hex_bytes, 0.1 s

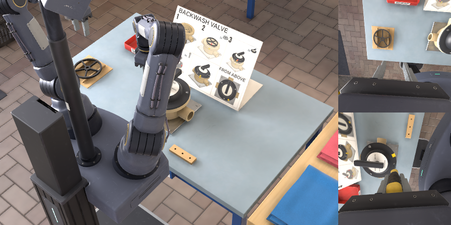R -137 1281 1399, -1 100 -1, -48 -1 -88, 29. L -408 1232 1617, 0 100 0, 76 0 -65, 46. Base. Camera 1540, -4 73 68, 100 5 0

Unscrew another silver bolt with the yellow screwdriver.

800800800800800800FFF80080080080080080093E800800800
